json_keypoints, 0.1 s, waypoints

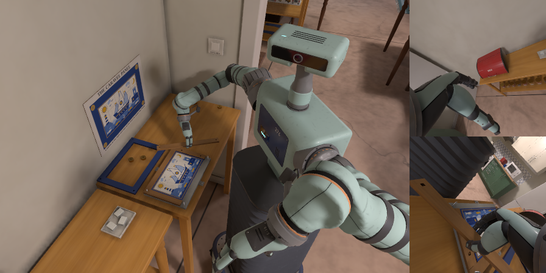R 269 -376 74, 1 -1 -100, 14 99 -1, 21, tips 13 22 104, 18 55 105, 4 56 105. L 377 414 575, 0 0 -100, -100 0 0, 81, tips 13 10 103, 18 -89 104, 3 -90 105. Base. Camera 511 601 1092, -23 -68 -70, -95 31 0
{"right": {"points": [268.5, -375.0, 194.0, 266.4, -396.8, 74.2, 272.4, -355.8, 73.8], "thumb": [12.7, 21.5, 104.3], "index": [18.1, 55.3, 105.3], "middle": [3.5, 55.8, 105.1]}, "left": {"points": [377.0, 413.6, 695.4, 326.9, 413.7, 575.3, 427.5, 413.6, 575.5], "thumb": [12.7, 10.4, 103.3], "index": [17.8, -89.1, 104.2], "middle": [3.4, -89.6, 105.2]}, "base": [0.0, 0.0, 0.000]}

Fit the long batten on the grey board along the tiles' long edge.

{"right": {"points": [272.0, -341.8, 194.4, 272.6, -355.9, 74.5, 271.3, -329.5, 74.3], "thumb": [13.0, 27.4, 103.0], "index": [17.9, 51.6, 104.2], "middle": [3.6, 53.5, 104.3]}, "left": {"points": [377.3, 414.0, 695.2, 327.0, 413.9, 575.2, 427.6, 413.8, 575.2]}, "base": [-0.3, 0.6, 0.000]}
